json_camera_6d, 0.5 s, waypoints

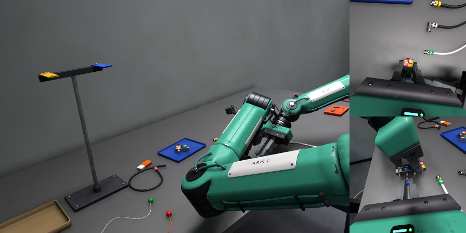R 312 134 991, -62 75 -24, -59 -23 78, 10. L 243 136 987, -10 82 56, 81 -26 53, 27. Camera 1351, -9 -94 -33
{"right": {"position": [0.312, 0.134, 0.991], "rotation": [-0.528, -0.620, -0.580, -0.586, -0.229, 0.778], "gripper": 0.010}, "left": {"position": [0.243, 0.136, 0.987], "rotation": [-0.581, -0.507, 0.636, 0.807, -0.262, 0.529], "gripper": 0.027}}

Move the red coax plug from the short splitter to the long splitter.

{"right": {"position": [0.308, 0.135, 0.989], "rotation": [-0.528, -0.620, -0.580, -0.586, -0.229, 0.777], "gripper": 0.000}, "left": {"position": [0.243, 0.139, 0.988], "rotation": [-0.580, -0.506, 0.639, 0.808, -0.261, 0.528], "gripper": 0.000}}
